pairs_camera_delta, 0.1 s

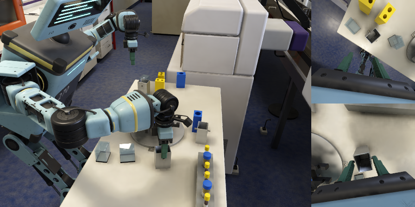R 27 172 968, -2 86 52, 12 52 -85, 55. L -128 -238 1419, -1 86 51, 18 51 -84, 59. Base. Camera 727, 1 -86 -52

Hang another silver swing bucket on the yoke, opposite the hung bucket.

R: position x=+0 y=+0 z=+0 grip=-22 | base forward=+0 left=+0 turn_left=+0.0
